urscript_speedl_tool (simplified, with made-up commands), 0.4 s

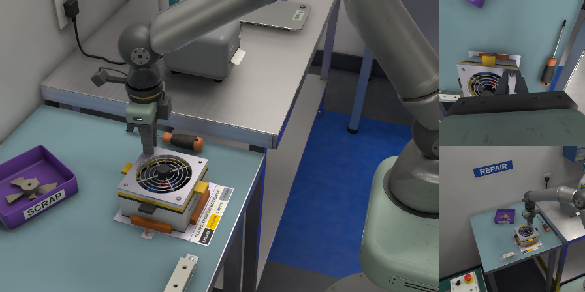R -136 691 815, 0 100 0, 15 0 99, 16. Base. Camera 1586, 0 65 76, 100 0 0

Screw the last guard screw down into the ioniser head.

speedl(in_tool([0.000, -0.001, -0.001, -0.01, -0.01, -2.09]), a=5)
rq_move(218)
set_base([0.000, 0.000, 0.000])
